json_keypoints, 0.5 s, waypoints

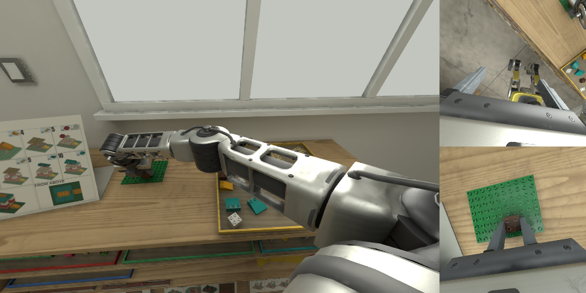R 632 -29 32, 37 -19 -91, -46 -89 0, 31. L 337 221 397, 0 0 -100, 0 -100 0, 110. Base. Head -33 35. Camera 113 -48 458, 69 -45 -57, -54 -84 0
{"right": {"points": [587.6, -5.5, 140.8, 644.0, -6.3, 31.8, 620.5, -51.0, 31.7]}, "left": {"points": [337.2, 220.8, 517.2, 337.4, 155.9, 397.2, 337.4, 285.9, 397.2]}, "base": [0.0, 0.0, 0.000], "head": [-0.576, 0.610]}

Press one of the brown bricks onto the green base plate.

{"right": {"points": [587.3, -4.4, 127.4, 636.5, -18.7, 18.4, 627.1, -36.7, 18.4]}, "left": {"points": [337.7, 220.8, 517.1, 337.8, 155.9, 397.1, 337.8, 285.9, 397.1]}}
